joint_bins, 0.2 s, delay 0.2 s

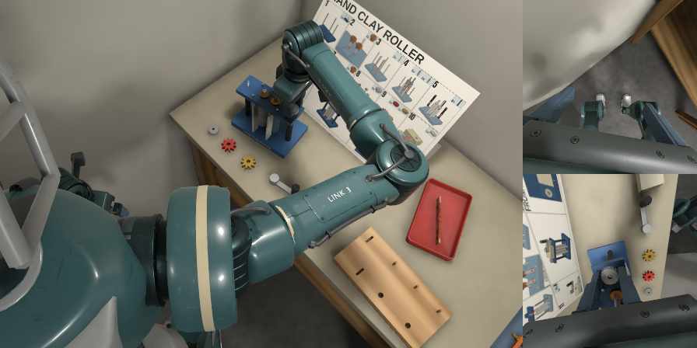R joints 62 66 -65 93 -101 91 158, 461 -398 162, 0 -1 -100, -73 68 0, 27. L joints -1 9 -41 121 1 -106 30, 295 62 22, 17 -3 -99, -21 -98 -1, 110. Torso joints 416. Base. Camera -110 -255 981, 44 -6 -89, -8 -100 3

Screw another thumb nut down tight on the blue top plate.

129 128 127 128 128 128 78 98 128 128 128 128 128 128 128 255 128 128 128 128
